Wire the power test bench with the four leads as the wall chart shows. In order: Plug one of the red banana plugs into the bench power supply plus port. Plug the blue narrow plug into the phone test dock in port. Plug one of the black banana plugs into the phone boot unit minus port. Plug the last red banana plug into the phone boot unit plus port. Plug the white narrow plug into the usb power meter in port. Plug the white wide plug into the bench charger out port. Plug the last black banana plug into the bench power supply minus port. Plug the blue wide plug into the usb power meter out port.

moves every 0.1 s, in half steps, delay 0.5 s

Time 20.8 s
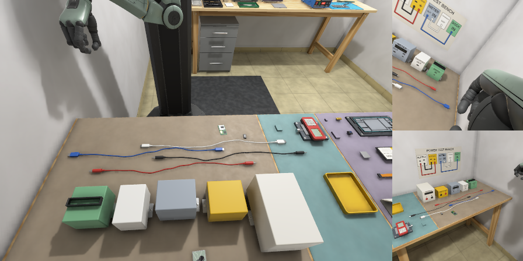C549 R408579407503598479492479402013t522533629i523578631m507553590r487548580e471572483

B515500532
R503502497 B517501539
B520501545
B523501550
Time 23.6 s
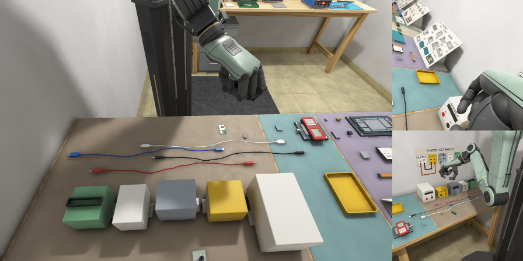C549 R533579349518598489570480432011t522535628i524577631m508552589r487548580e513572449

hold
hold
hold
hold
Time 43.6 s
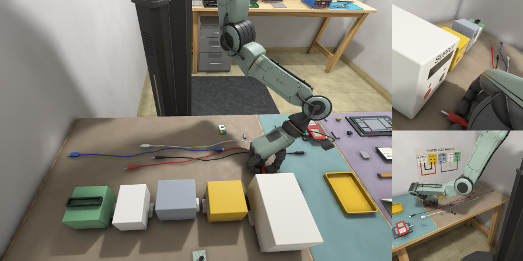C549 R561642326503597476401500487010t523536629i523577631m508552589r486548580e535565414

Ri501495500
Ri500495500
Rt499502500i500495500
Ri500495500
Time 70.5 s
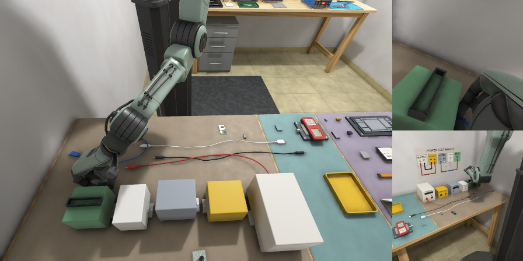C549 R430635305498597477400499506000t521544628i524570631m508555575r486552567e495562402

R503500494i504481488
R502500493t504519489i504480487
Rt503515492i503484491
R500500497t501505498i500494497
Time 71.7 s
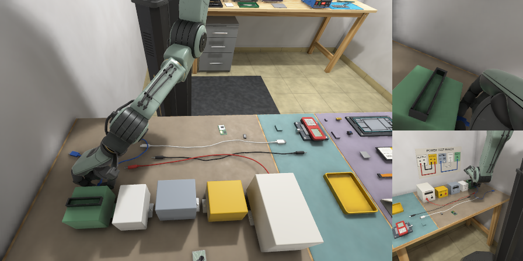C549 R430635305498597477400499506001t520543628i524572632m508555575r486552567e495562402

Rm500500507r500499507
Rm500499506r500499505
R498498507m500499505
Rm500499504r500500502
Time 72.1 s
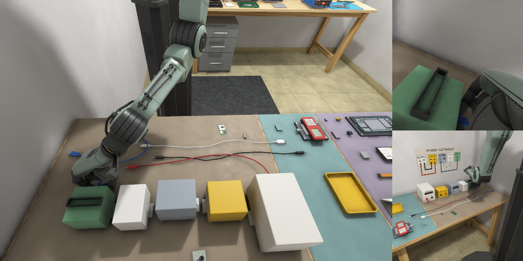C549 R430635305498597477400499506006t521539628i524575631m508554576r486551568e495562402

R498500504
hold
hold
R501496507
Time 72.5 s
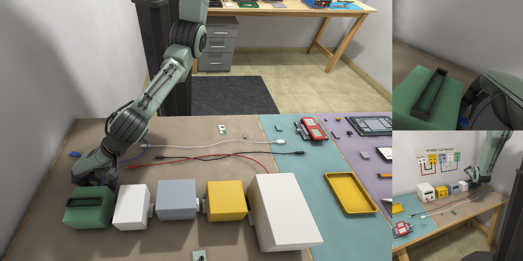C549 R430635305498597477400499506009t522537629i524576631m508553586r487548578e494562402

R502490514
R509488522
R519486529t501498500i500501500
R531488531499506499500
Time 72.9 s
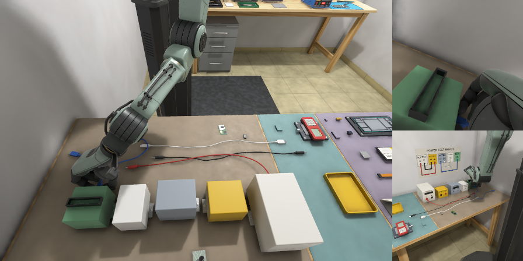C549 R430635305498597477400499506008t522537629i524576631m508552590r487548579e494562402

R541494533500514497500
R544498533500524494500
R545498532499532493500
R545498532498536491500
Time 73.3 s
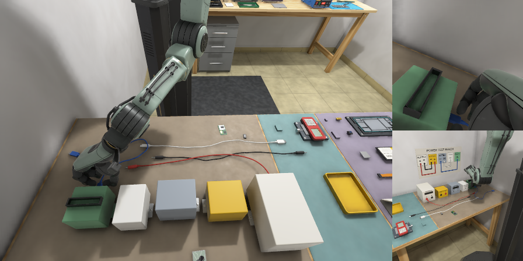C549 R431632308498597477400499506008t522537629i524576631m508552590r487548580e496563405

R545498532498538491500
R547500530498538491500
R547500530498536491500
R547500530496536490500
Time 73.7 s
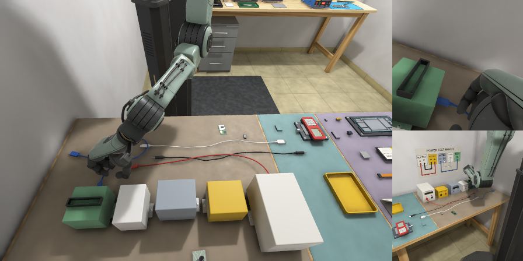C549 R440631315497597476402502520010t523535629i524577631m508552590r487548580e500566410

R548500532495538491500
R548500532496538493500
R547500530496536493500
R547500530495536494500
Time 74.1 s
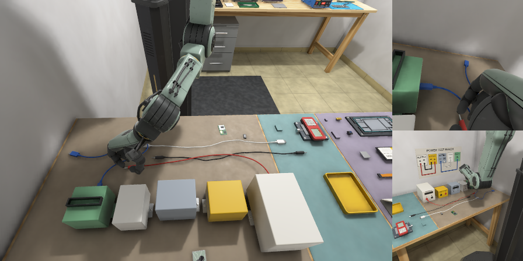C549 R450630321496597475412508546010t523535629i524577631m508552590r487548580e503567411

R547500530495538494500
R547500530495538494500
R546500529492536494500
R541500527492536494500
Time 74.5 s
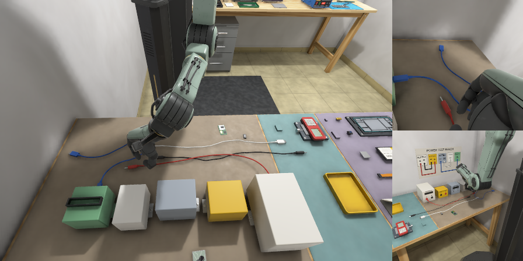C549 R461630327493596472429515568010t523535629i524577631m508552590r487548580e506567413

R536500524493536495500
R526500517494528497500
R515502511497518497500
R507502507499510499500
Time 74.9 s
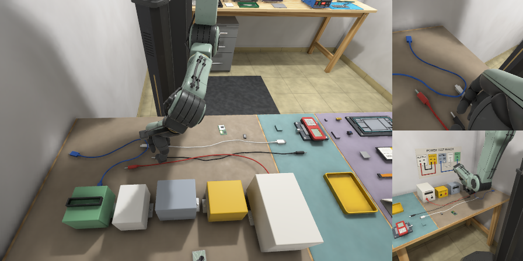C549 R471630333488595470451521585010t523535629i524577631m508552590r487548580e508568415

hold
hold
hold
hold
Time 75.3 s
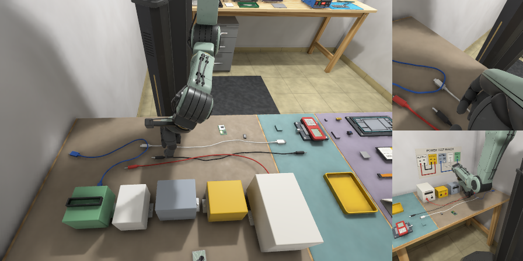C549 R477629337483593468472527592010t523535629i524577631m508552590r487548580e509569417

hold
R501502501
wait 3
R486514499513502502500t500501499i500499499
R473528497527506505500t500504498i500496498m500500499r500500499
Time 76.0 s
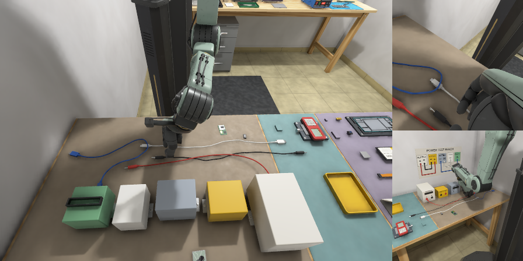C549 R478629337483593468475527593010t523535629i524577631m508552590r487548580e509569417

R473532495528506507500t500503500i500498500m499500500r500500501
R480532499524506505500t500503499i500497499m500500499r500500499
R483530502520506504500t500507497i501493497m500500496r500500497
R487526504515504502500t500499500i500500501m500500501r500500501
R493522504m500500502r500500502
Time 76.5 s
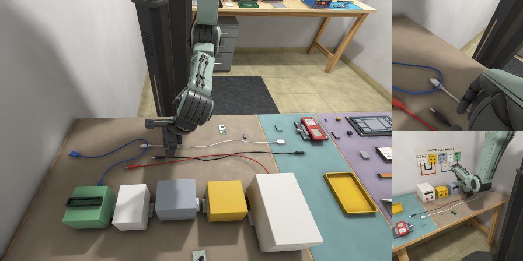C549 R477631337482594472475523594010t523535629i524577631m508552590r487549580e509568414

R498516504i499504502r500500502
R501508504500500500500t500499501
hold
hold
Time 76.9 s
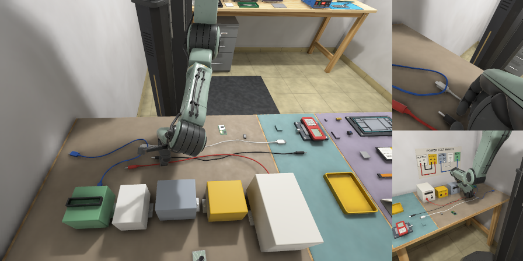C549 R472638337477597492479504598003t523540627i524572629m508552588r487549578e506562399

Rt499500501i500499500
Rt499504501i500496500
R500500503
Ri500495500
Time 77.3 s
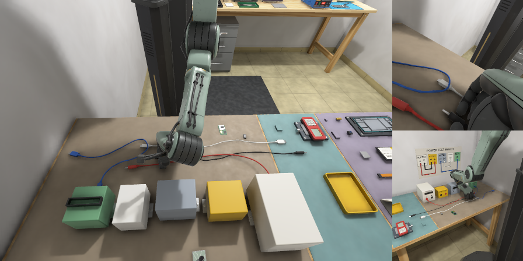C549 R471642337476597495480500598006t523538628i524574630m508552589r487548580e506560395

Rt500504500i501495500
Ri501495500
Rt500501499i500498499
Rt500505497i501495497m500500498r500500497
R498502507t500509496i501492496m500500496r500500496
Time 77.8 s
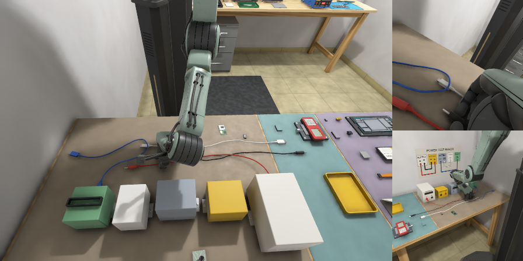C549 R471642337476597495480500598002t523540629i524571631m508552589r487548580e506560394

R500500506t501510496i502491496
Rm500500496r500500497
Rm500500496r500500497
Rm500500496r500500497
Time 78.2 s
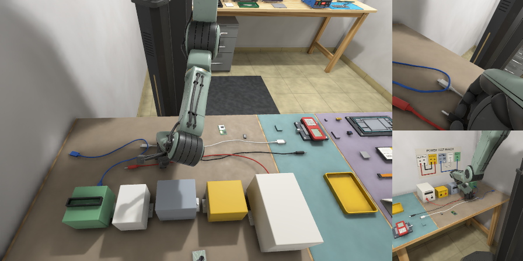C549 R471641337476597495480500598000t523541629i525568631m508552589r487548580e506560394

Rm500500496r500501497
Rt501509496m500500496r500501497
R500498506
R500496506m500501497r500501497
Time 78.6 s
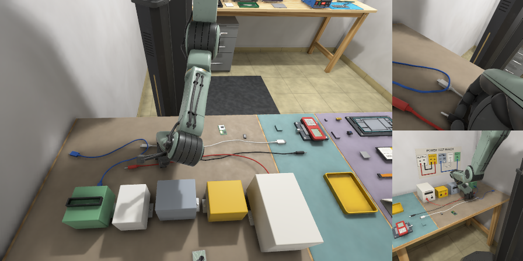C549 R471642337476597495480500598000t522542628i525566630m508552585r487549576e506560395

R500492503
R500484503497494500500
R498476504496488498500m500501499r500501498
R498468507493482498500
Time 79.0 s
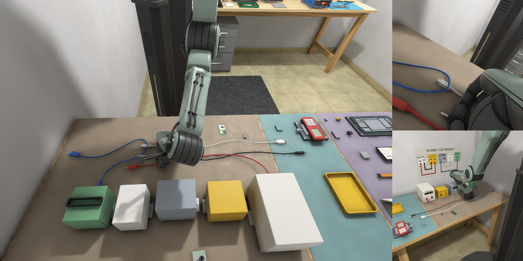C549 R471642337476597495480500598000t522543628i526566630m508552580r487549571e506560395

R498460504489474497500
R510458505489468497500
R525458504489466497500
R541466503489468497500
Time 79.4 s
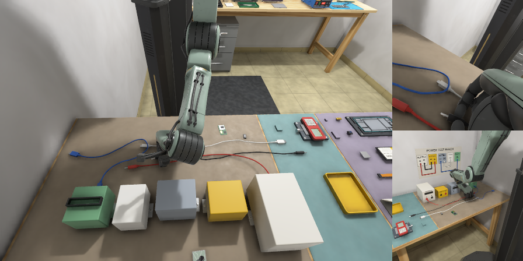C549 R471640337477597494478501598000t522543628i526566631m508553577r487550569e506561396

R551478502489468497500
R557488500490466495500
R557492500493466495500
R557494500496468496500
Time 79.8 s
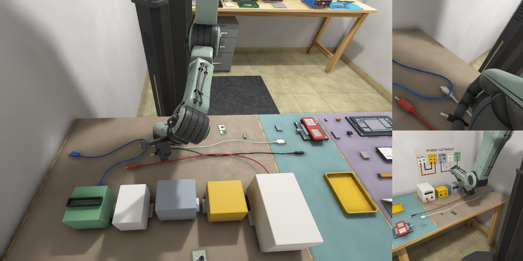C549 R472631337481597484460508591000t522543628i526566631m508554576r486551567e508566408

R557496500496468496500
R558498498497468497500
R557500500499468499500
R557502500500470500500
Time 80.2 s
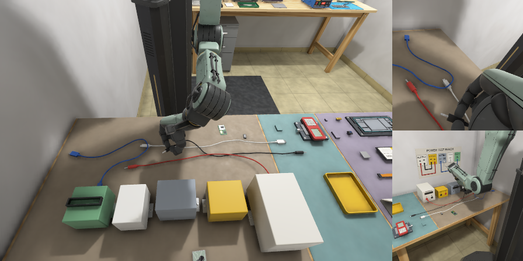C549 R483625336490596472439516578000t522543628i526566631m508554576r486551567e511569420

R557502500500470500500
R558502498501470501500
R558504498501470504500
R557504497503470506500
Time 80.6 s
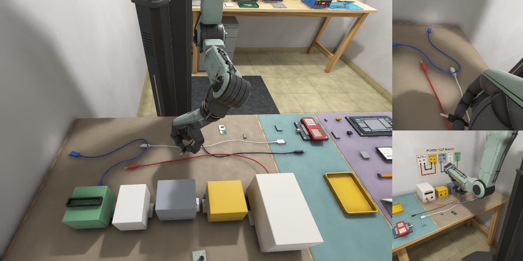C549 R496624335499595469423519560000t522543628i526566631m508554576r486551567e513571426

R557506497504472507500
R556510492502472509500
R553516489501472510500
R540524488501472513500
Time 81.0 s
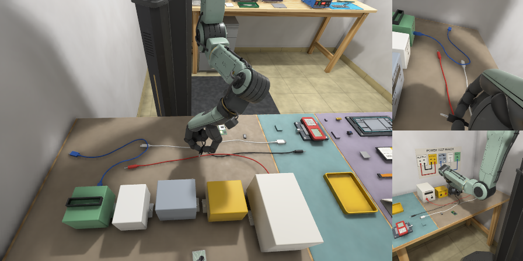C549 R509624334505595470410518541000t522543628i526566631m508554576r486551567e515571429

R520532484501472513500
R505530487501478510500
R500520492500486506500
R499510496499492501500
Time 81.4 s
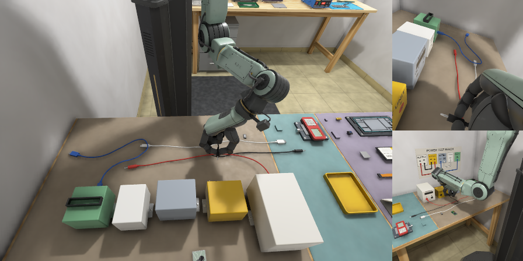C549 R522626333505596474403511520000t522543628i526566631m508554576r486551567e517571429

R499504501499496501500
hold
hold
hold
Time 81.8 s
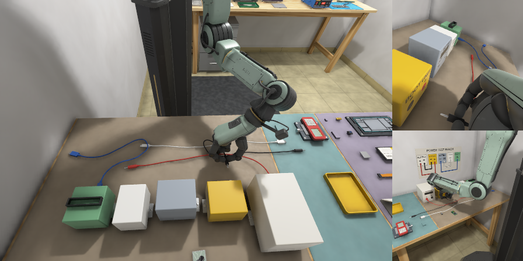C549 R527632329501597476400501501000t521543628i526566631m508554576r486551567e519570427

hold
hold
hold
hold
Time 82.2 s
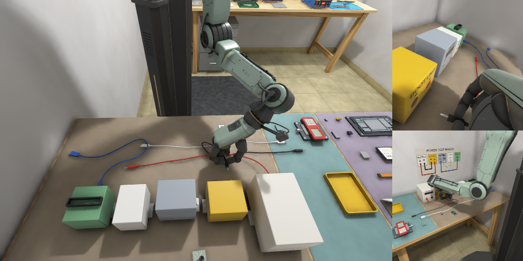C549 R527633328500597476400500497000t521543628i526566631m508554576r486551567e519570427

hold
hold
hold
R500504489499504499500
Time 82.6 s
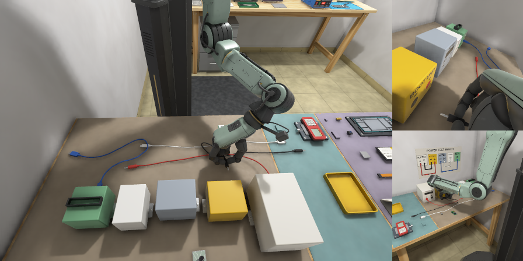C549 R527633328500597476400500497000t521543628i526566631m508554576r486551567e519571427

R501506475499508499500
R503506462499508499500
R502506458499508499500
R501504466
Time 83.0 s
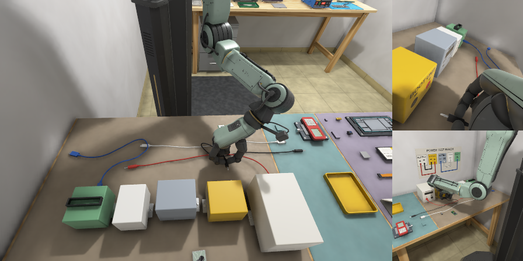C549 R527633328500597476400500497000t521543628i526566631m508554576r486551567e519571427

R501500480
R500498494
hold
R500500503
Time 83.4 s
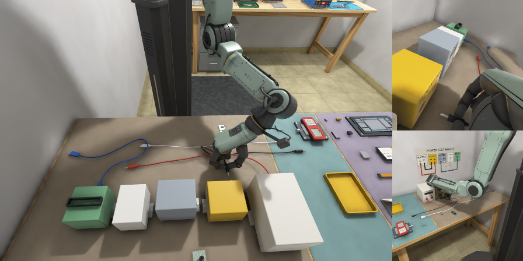C549 R528634323500597475400501501000t521543628i526566631m508554576r486551567e521569421

hold
hold
R500500500
R500498497
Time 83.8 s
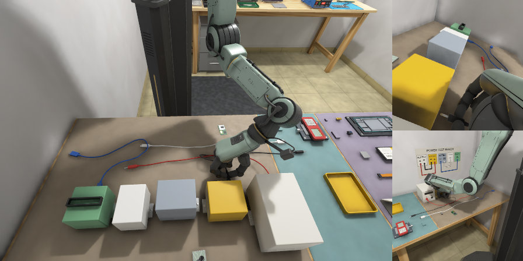C549 R528635317500597475400501503000t521543628i526566631m508554576r486551567e524568416

R500498497
R500500497
R500502497
R500500497
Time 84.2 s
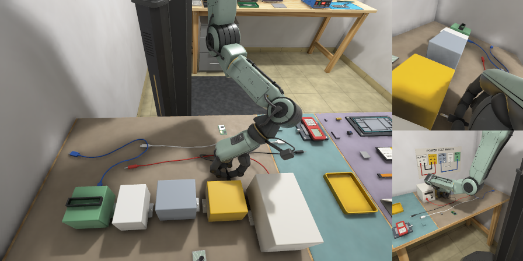C549 R528635317500597475400501503000t521543628i526566631m508554576r486551567e524568416

R499500496
R500500494
hold
hold
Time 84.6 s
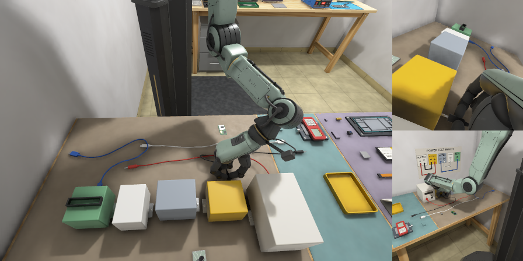C549 R528635316500597475400501503000t521543628i526566631m508554576r486551567e524567415

R502500496
hold
R501500499
R501498504
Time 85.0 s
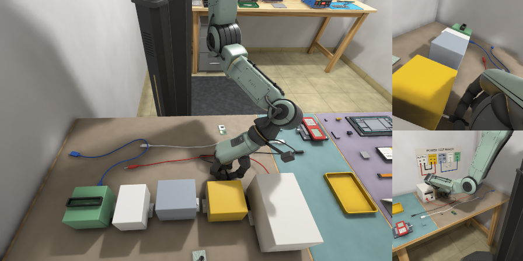C549 R528635316500597475400501503000t520543628i526566631m508554576r486551567e524567414

R500498506
R501498507
Rt503506497i500494497
R500500506t503504498i500496498
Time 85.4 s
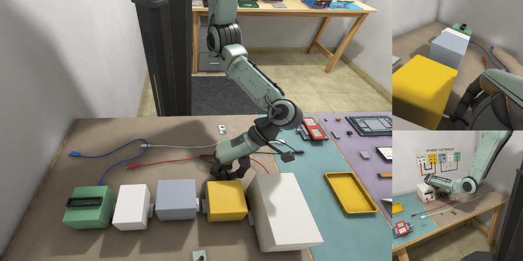C549 R528635315500597475400501503000t520543628i526566631m508554576r486551567e524567414

Rr500500501
hold
hold
R500498503
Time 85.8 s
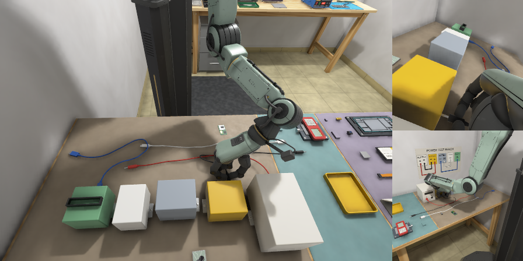C549 R528635316500597475400501503000t521543628i526566631m508554576r486551567e524567415

R501496504
R501496501
R500498497
R499500496
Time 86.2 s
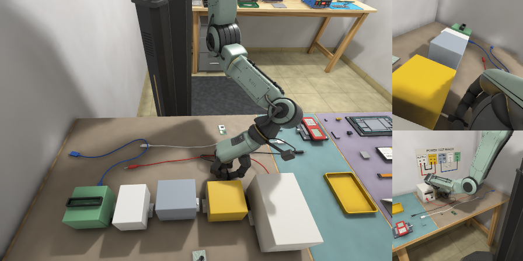C549 R528635316500597475400501503000t522542628i525567631m508554576r486551568e524567415

R499504499
R497504497t501505498
R499502496t501506498i501494497
Rt501507497i501493496
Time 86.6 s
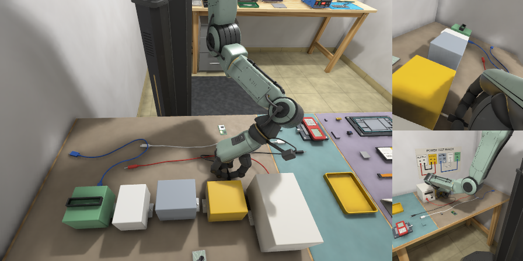C549 R528634316500597475400501503000t522542628i525567631m508554576r486551568e524567415

R500500497t502508497i501492496
Rt502509497
Ri502491495r500500499
hold
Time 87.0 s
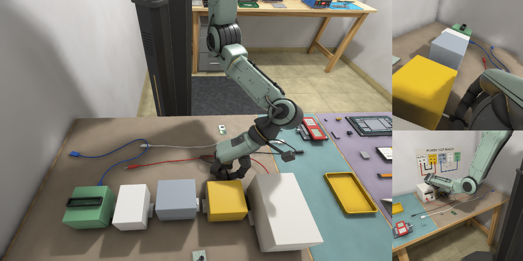C549 R528635315500597475400501503000t522543628i525567631m508554576r486551568e524567414

hold
R500500503
R500500506
R500498508
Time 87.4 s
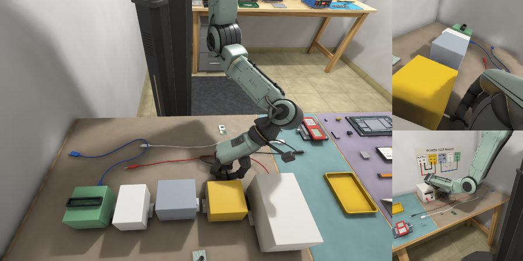C549 R528635315500597475400501503000t521543628i525567631m508554576r486551568e524567414

R501496510t502506497i501493496
Rt501503498i500495497
R501498504r500500501
hold
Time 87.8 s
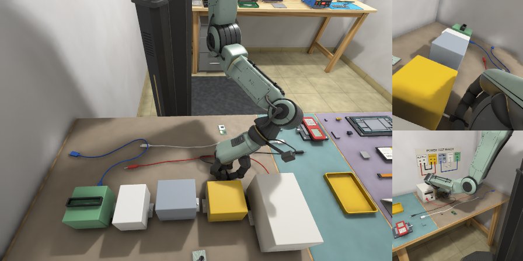C549 R528635315500597474400501503000t521543629i525567631m508554576r486551567e524567414

R500500503
hold
R497506503
R496510501
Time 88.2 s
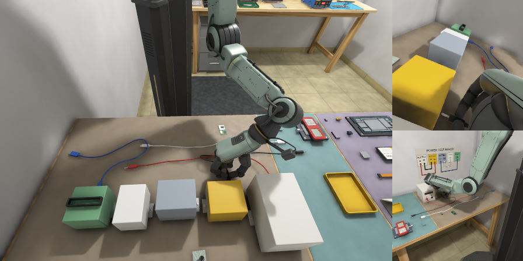C549 R528634316500597475400501503000t522543629i525567631m508554576r486551567e524567415

R496508498
R499504496
R500498497
R501496499
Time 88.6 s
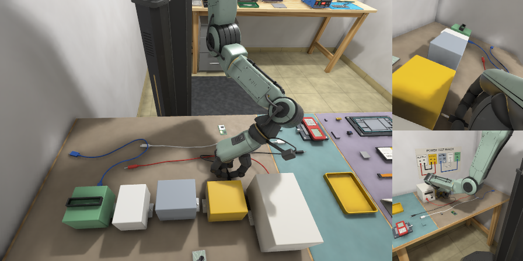C549 R528634316500597475400501503000t522542628i525567631m508554576r486551568e524567415

R500496497t501505499
R502496496t501506498i501494496
Rt501507498i501493496
Rt502507497i502492495
